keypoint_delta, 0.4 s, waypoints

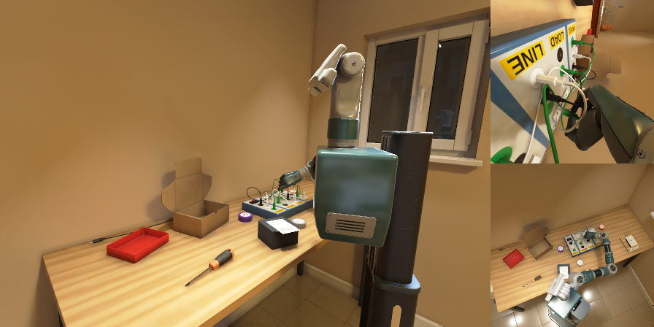R 208 359 1324, -56 61 56, -71 0 -71, 0, tips 18 36 106, 19 58 108, 7 46 63, -10 43 55, -22 42 50. Base. Camera 453, 0 16 99, 100 -2 0

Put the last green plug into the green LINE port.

R509529491477457514484457520t500508496i501492496m500500500r500500500l501499501 B500499500
